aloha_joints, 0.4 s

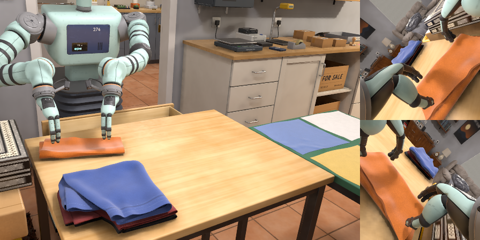R joints 52 51 -30 94 67 -90 69, 622 -271 858, 0 0 -100, 100 -7 0, 54, tips 13 6 105, 18 72 105, 4 73 105. L joints 87 1 -47 38 58 -69 49, 662 -120 859, 0 -3 -100, -93 38 -1, 51, tips 13 -8 104, 18 -71 105, 3 -71 105. Torso joints 191. Base. Camera 1620 -455 1311, -78 50 -37, 51 86 6
[1.524, 0.012, -0.812, 0.663, 1.006, -1.205, 0.862, 0.63, 0.013, -0.008, 0.104, 0.018, -0.071, 0.105, 0.003, -0.071, 0.105, 0.915, 0.892, -0.531, 1.638, 1.161, -1.579, 1.197, 0.67, 0.013, 0.006, 0.105, 0.018, 0.072, 0.105, 0.004, 0.073, 0.105, 0.191, 0.000, 0.000, 0.000]

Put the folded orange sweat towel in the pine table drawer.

[1.471, 0.020, -0.807, 0.661, 0.988, -1.096, 0.824, 0.62, 0.013, -0.008, 0.104, 0.018, -0.072, 0.105, 0.003, -0.071, 0.105, 0.889, 0.872, -0.543, 1.611, 1.110, -1.523, 1.172, 0.66, 0.013, 0.007, 0.105, 0.018, 0.073, 0.105, 0.004, 0.073, 0.105, 0.191, 0.000, 0.000, 0.000]
